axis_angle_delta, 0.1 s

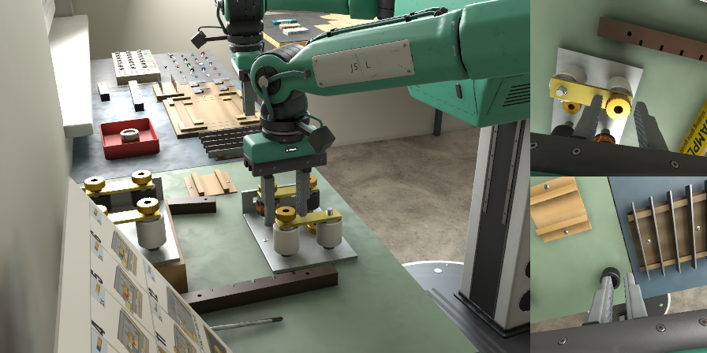R 496 -134 122, 0 1 -100, -19 -98 -1, 15. L 575 238 84, 1 0 -100, 100 -3 1, 40. Base. Camera 879 964 504, -32 -85 -42, -93 37 -3

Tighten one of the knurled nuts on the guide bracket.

right position: 0.0 0.0 0.0
left position: 0.0 0.0 0.0; rotation: 0.13 0.39 0.91 0.3
base: 0.0 0.0 0.0
